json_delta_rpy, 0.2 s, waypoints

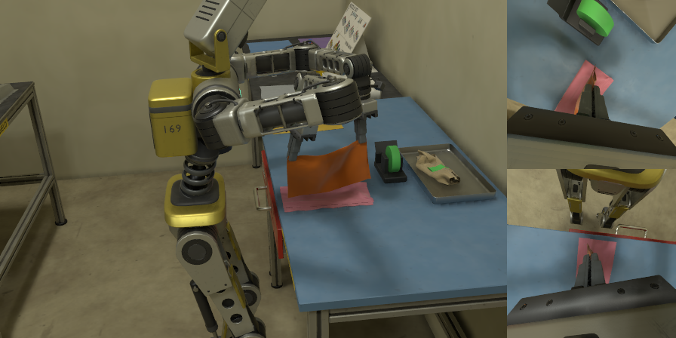R 240 -54 1042, -22 8 -97, -33 93 16, 2. L 447 21 1042, 6 -5 -100, 33 -94 7, 2. Base. Camera 67 -1479 1713, 4 90 -44, 100 -7 -6

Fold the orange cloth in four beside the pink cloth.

{"right": {"position": {"x": -5.0, "y": 58.7, "z": -1.5}, "rotation": {"roll": 6.2, "pitch": 1.7, "yaw": -9.7}, "grip": 0.00}, "left": {"position": {"x": 6.2, "y": 22.7, "z": -1.9}, "rotation": {"roll": 3.0, "pitch": -1.3, "yaw": -9.7}, "grip": 0.00}}
